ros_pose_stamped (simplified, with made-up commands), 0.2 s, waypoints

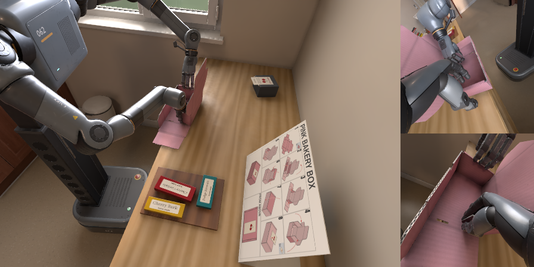R 488 109 867, -8 -7 -99, 42 90 -10, 0, tips 15 37 123, 24 51 123, 6 50 123, -13 50 121. L 494 315 951, -2 10 -99, 3 99 10, 56, tips 17 -10 124, 27 -83 125, 6 -83 125, -17 -92 123. Base. Camera 588 -649 1605, 0 67 -74, 100 4 3
right_pose: {position: {x: 0.4879, y: 0.1094, z: 0.8673}, orientation: {x: -0.219, y: -0.974, z: 0.043, w: 0.033}}
right_gripper: {position: 0.0000}
right_thumb: {thumb_x: 0.0154, thumb_y: 0.0365, thumb_z: 0.1231}
right_index: {index_x: 0.0239, index_y: 0.0515, index_z: 0.1227}
right_middle: {middle_x: 0.0056, middle_y: 0.0500, middle_z: 0.1229}
right_ring: {ring_x: -0.0128, ring_y: 0.0501, ring_z: 0.1208}
left_pose: {position: {x: 0.4939, y: 0.3152, z: 0.9510}, orientation: {x: -0.015, y: -0.998, z: -0.052, w: 0.012}}
left_gripper: {position: 0.0560}
left_thumb: {thumb_x: 0.0167, thumb_y: -0.0104, thumb_z: 0.1240}
left_index: {index_x: 0.0268, index_y: -0.0829, index_z: 0.1250}
left_middle: {middle_x: 0.0056, middle_y: -0.0828, middle_z: 0.1246}
left_ring: {ring_x: -0.0166, ring_y: -0.0919, ring_z: 0.1226}
base: {forward: 0.0000, left: 0.0000, turn_left: 0.000}

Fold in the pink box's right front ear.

right_pose: {position: {x: 0.4866, y: 0.1024, z: 0.8474}, orientation: {x: -0.222, y: -0.972, z: 0.054, w: 0.050}}
right_thumb: {thumb_x: 0.0182, thumb_y: 0.0508, thumb_z: 0.1186}
right_index: {index_x: 0.0238, index_y: 0.0482, index_z: 0.1216}
right_middle: {middle_x: 0.0056, middle_y: 0.0472, middle_z: 0.1231}
right_ring: {ring_x: -0.0129, ring_y: 0.0497, ring_z: 0.1206}
left_pose: {position: {x: 0.5045, y: 0.2976, z: 0.9409}, orientation: {x: -0.075, y: -0.995, z: -0.064, w: -0.001}}
left_thumb: {thumb_x: 0.0168, thumb_y: -0.0104, thumb_z: 0.1240}
left_index: {index_x: 0.0266, index_y: -0.0833, index_z: 0.1249}
left_ring: {ring_x: -0.0156, ring_y: -0.0849, ring_z: 0.1216}
